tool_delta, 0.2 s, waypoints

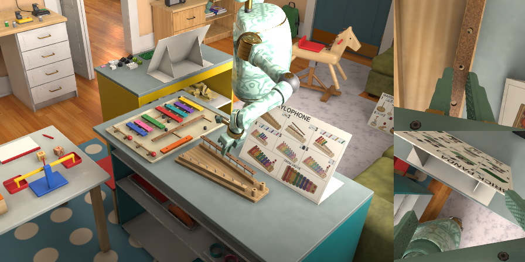R 64 744 2485, -41 91 5, 10 -1 99, 110. L 125 1046 1434, -22 94 25, 78 2 63, 17. Base. Camera 1127, 0 55 84, 100 0 0

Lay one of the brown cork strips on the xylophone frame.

R501500499500500500500 L499500501500501500483 B500500500
